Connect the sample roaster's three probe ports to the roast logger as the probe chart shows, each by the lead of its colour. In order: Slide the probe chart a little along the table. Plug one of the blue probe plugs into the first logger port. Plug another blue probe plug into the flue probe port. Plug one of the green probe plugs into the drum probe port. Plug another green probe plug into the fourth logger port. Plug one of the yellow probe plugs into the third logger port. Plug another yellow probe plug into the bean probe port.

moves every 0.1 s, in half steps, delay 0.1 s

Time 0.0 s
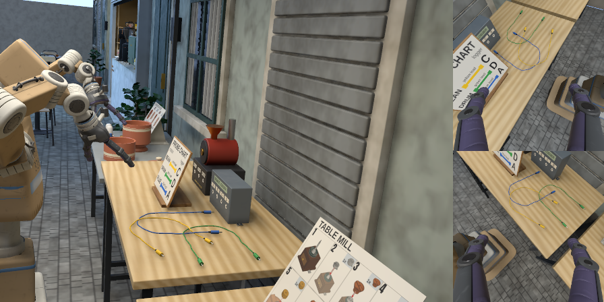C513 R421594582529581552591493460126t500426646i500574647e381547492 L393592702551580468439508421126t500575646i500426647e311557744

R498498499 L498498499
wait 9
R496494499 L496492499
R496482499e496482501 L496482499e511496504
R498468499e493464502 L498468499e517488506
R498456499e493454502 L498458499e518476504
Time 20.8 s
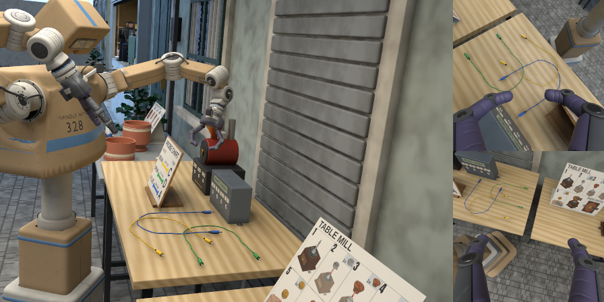C513 R425560544554581525550493414126t500426646i500574647e338510498 L487603678475586455405489530045t500531630i500469631e449531722

E574502
E607503
E629503
E636504
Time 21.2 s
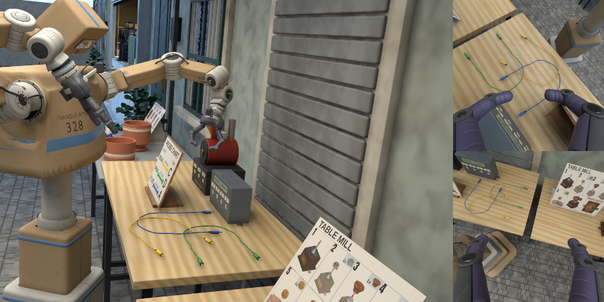C513 R426560544554581525550493414126t500426646i500574647e338510498 L487603678475586455405488530045t500531630i500469631e449531722

E629503
E607503
E574502
hold
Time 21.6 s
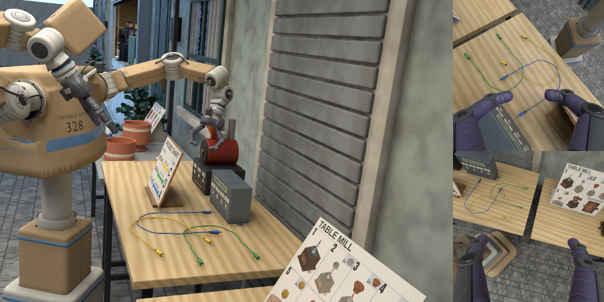C513 R426560544554581525550493414126t500426646i500574647e338510498 L487603678475586455405488530045t500531630i500469631e449531722

hold
hold
hold
hold
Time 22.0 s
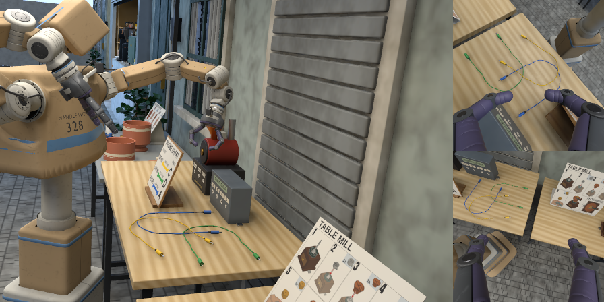C513 R426560544554581525550493414126t500426646i500574647e338510498 L487603678475586455405488530045t500531630i500469631e449531722

hold
L497500500
L500508503504506498500
L502520507508514496500
L507538510516524492500
L511556515522532486500
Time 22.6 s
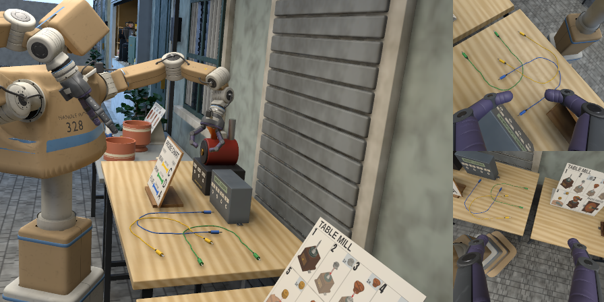C513 R425560544554581525550493414126t500426646i500574647e338510498 L487606679474588460407489536045t500531630i500469631e452531717

L514574522529542481500
L517588527531550478500
L518596530530556472500e521542468
L515600533529558467500e514550495
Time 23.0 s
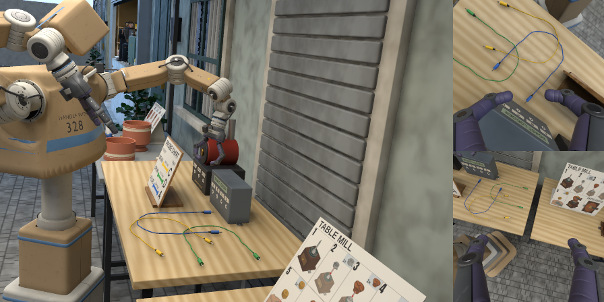C513 R426560544554581525550493414126t500426646i500574647e338510498 L491623685477596486422490562045t500531630i500469631e456536708

L511602540524558463500e504556525
L508600543521558461500e495560548
L502594548512558459500e482560569
L492590551505558462500e469564586
